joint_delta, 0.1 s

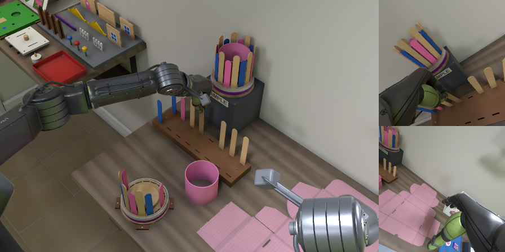R joints 91 66 -52 111 -101 98 -140, 453 -319 399, 0 0 -100, 100 0 0, 96, tips 15 -12 123, 21 106 124, 4 106 125, -13 107 122, -28 104 102. L joints 73 25 -71 55 43 -56 42, 721 213 141, 11 2 -99, -99 -9 -11, 0, tips 15 -38 125, 17 -49 125, 7 -43 68, -9 -40 60, -21 -39 55. Torso joints 427. Base. Camera 72 -393 1015, 48 49 -73, 71 -70 0

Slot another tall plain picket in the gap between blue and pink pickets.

R500500500501500501501500 L506535508569517477479501t502488496i501505498m500500498r500499497l500499499 B500500500
